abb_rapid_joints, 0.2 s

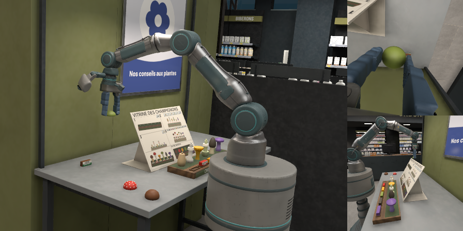R joints -2 41 69 6 67 16, 704 45 263, 3 9 -100, 28 95 10, 53. Torso joints 263. Base. Camera -337 1403 569, 44 -88 -17, -89 -46 7
MoveAbsJ [-1.9,41.2,69.4,5.7,67.2,16.3], vmax, fine, tool0;
g_MoveTo 52.7;
Set_torso [262.9];
Set_base [0.0,0.0,0.0];

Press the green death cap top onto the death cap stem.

MoveAbsJ [0.2,36.2,72.2,5.6,69.8,13.9], vmax, fine, tool0;
g_MoveTo 43.0;
Set_base [0.0,-0.1,0.0];
